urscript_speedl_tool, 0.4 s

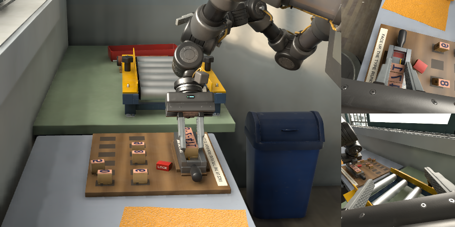R 75 292 1610, -71 13 -70, -70 -30 65, 110. L 58 464 1107, 5 79 -61, -100 0 -9, 29. Base. Camera 512, 1 33 94, 100 -2 0

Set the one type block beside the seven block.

speedl(in_tool([0.000, 0.000, 0.000, 0.00, 0.00, 0.00]), a=5) # right
rq_move(0) # right
speedl(in_tool([0.000, -0.001, -0.001, 0.02, 0.00, 0.01]), a=5) # left
rq_move(153) # left
set_base([0.000, 0.000, 0.000])
